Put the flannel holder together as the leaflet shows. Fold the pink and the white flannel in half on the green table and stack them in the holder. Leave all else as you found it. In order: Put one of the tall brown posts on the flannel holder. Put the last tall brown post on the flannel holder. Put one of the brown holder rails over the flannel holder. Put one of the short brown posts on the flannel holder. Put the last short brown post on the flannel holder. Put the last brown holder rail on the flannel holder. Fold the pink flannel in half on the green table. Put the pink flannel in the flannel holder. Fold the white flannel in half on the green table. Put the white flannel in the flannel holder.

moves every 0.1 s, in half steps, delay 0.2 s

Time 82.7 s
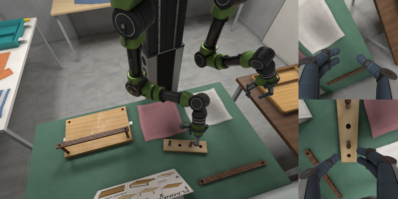C554 R550709339500600500501500600036t500473645i512526647m488526646e478669400 L632677382500600500593500463036t500527645i512474647m488474646e579669451

R501498502
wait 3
R499520503
R499542503
R499560503
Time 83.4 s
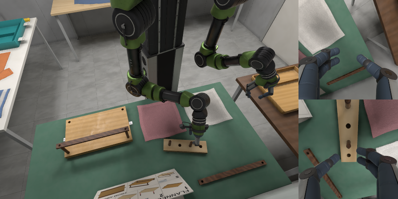C554 R550709339500600500501500600036t500473645i512526647m488526646e478669400 L632677382500600500593500463036t500527645i512474647m488474646e579669451

R498566501
R498568501
R498564501
R499554503
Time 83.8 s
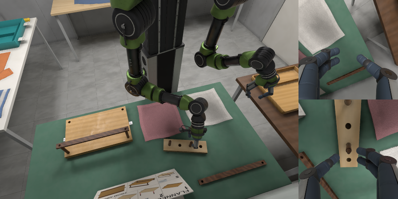C554 R550719339500600500501500600036t500473645i512526647m488526646e477669400 L632677382500600500593500463036t500527645i512474647m488474646e579669451

R499542503
R499526503
hold
hold
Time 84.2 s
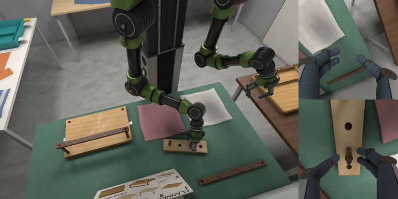C554 R550728339500600500501500600036t500473645i512526647m488526646e477669400 L632677382500600500593500463036t500527645i512474647m488474646e579669451

hold
R504498499
R508498499
hold
hold
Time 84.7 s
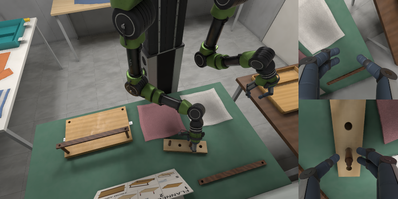C554 R551729339500600500501500600036t500473645i512526647m488526646e477669400 L632677382500600500593500463036t500527645i512474647m488474646e579669451

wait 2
Rt500505500i500495500m500495500
hold
Rt500505500i500495500
Rt500505500i500495500m500495500
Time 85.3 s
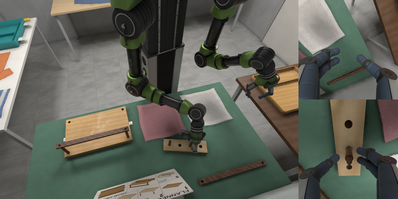C554 R552729339500600500501500600035t500473646i512525647m488526646e478669400 L632677382500600500593500463036t500527645i512474647m488474646e579669451

Rt500505500i500495500m500495500
Rt500505500i500495500
Rt500505500i500495500m500495500
Rt500505500i500495500m500495500
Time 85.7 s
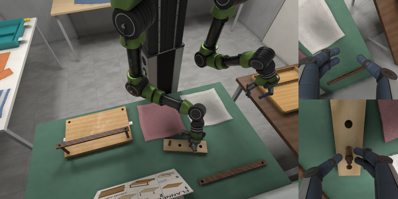C554 R552729339500600500501500600022t500480645i512519647m488519646e478669400 L632677382500600500593500463036t500527645i512474647m488474646e579669451

Rt500505500i500495500
Rt500505500i500495500m500495500
Rt500501500i500499500m500495500
Rm500495500
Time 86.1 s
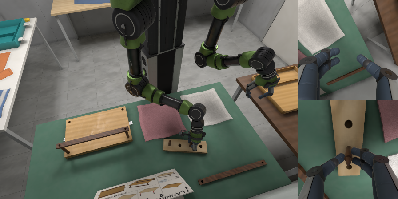C554 R552729339500600500501500600012t500485646i512514647m488514646e478669400 L632677382500600500593500463036t500527645i512474647m488474646e579669451

Rt500499499i500500499m500495500
Rm500495500
Rm500495500
Rt500504499i500496499m500499499
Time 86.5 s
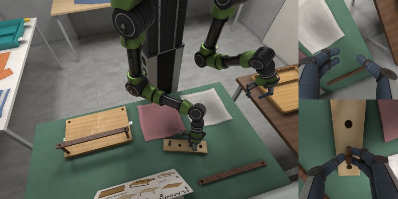C554 R552729339500600500501500600009t500486646i512514647m488509647e478669400 L632677382500600500593500463036t500527645i512474647m488474646e579669451

Rt500506498i500495498m500499498
hold
Ri500495499
Rt500504499i500494498
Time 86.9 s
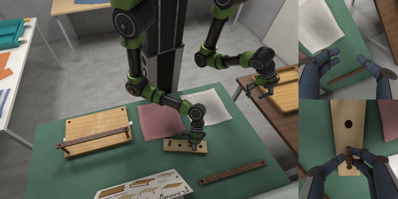C554 R552729339500600500501500600006t500487645i512514647m488506646e478669400 L632677382500600500593500463036t500527645i512474647m488474646e579669451

Rt500505499m500499500
Ri500493498
hold
Rm500498499
R498486501t500505498i500492497
R498464501
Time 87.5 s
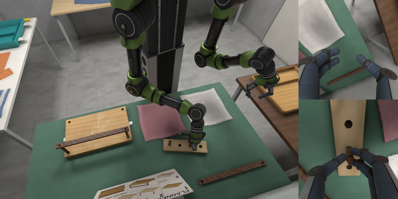C554 R552729339500600500501500600004t500488645i512514647m488505645e478669400 L632677382500600500593500463036t500527645i512474647m488474646e579669451

R498432501t500506498i500491497m500499500
R496398501
R489372500
R473358497m500498500
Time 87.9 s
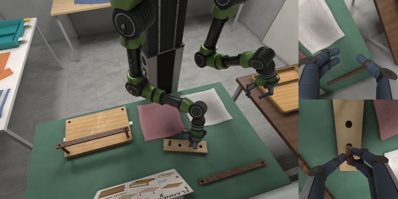C554 R551722339500600500501500600004t500488645i512514647m488504645e477669400 L632677382500600500593500463036t500527645i512474647m488474646e579669451

R450364493500508500500t500507497i500490496m500498499
R427380487500522500500
R402408484500540500500i500489496
R379434479500554500500
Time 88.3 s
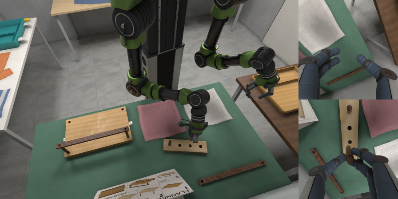C554 R546698338501600500503500600003t500489645i512514647m488503645e478669400 L632677382500600500593500463036t500527645i512474647m488474646e579669451

R360460476502564499500
R349480474503564501500
R344494473501564502500
R343500474501564502500
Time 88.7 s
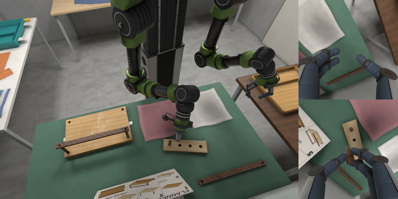C554 R525687334502600500535499594002t500489645i512514647m488503644e476669404 L632677382500600500593500463036t500527645i512474647m488474646e579669451

R340502479501564502500
R339500488501564502500m500501501
R339502503501564502500
R341502520501566502500
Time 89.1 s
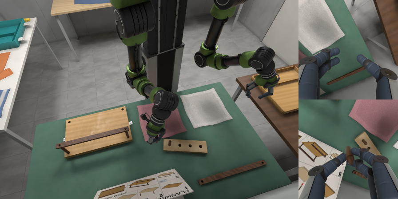C554 R498686330503600501567498574002t500489645i512514647m488503644e476668412 L632677382500600500593500463036t500527645i512474647m488474646e579669451

R343502536501566502500
R346502552501566502500
R352502567501566502500
R360502581501564502500
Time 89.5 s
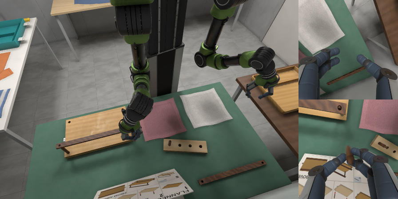C554 R471686333503600501590497543002t500489645i512514647m488503645e483667418 L632677382500600500593500463036t500527645i512474647m488474646e579669451

R365502590501564502500
R366502593501562502500
R366504591501562504500
R365508590503562501500
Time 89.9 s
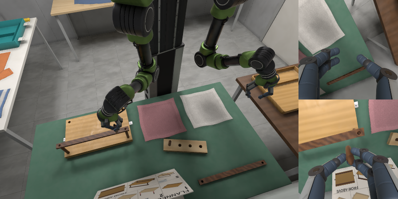C554 R447686347504600499600496506002t500489645i512514647m488503645e493666420 L632677382500600500593500463036t500527645i512474647m488474646e579669451

R361514585503564501500
R359522579503564501500
R356528572503564501500t500506498i500488495
R353534564503564501500
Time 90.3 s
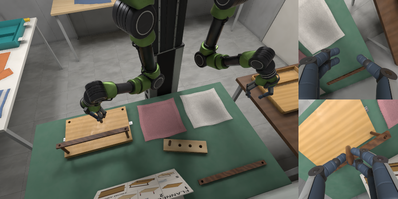C554 R424688362504600498595495469002t500489645i512514647m488503645e498668409 L632677382500600500593500463036t500527645i512474647m488474646e579669451

R352540556503564501500
R352546550503564501500
R352550543503562501500
R352554539503562501500
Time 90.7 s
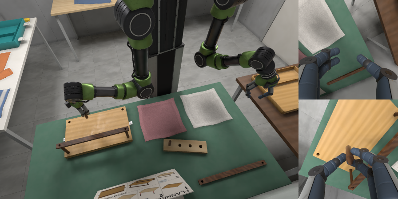C554 R399694372504600497576495435003t500489645i512513647m488503645e485670396 L632677382500600500593500463036t500527645i512474647m488474646e579669451

R353554536503560501500
R358554532503560501500
R378552529503552501500
R408554522503540501500
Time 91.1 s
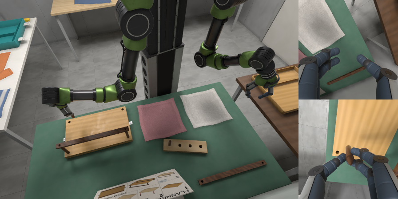C554 R373703379504600497548496412003t500489645i512513647m488503645e463667389 L631677382500600500593500463036t500527645i512474647m488474646e579669451

R440554516501526502500
R469552509501514502500
R489542504
hold
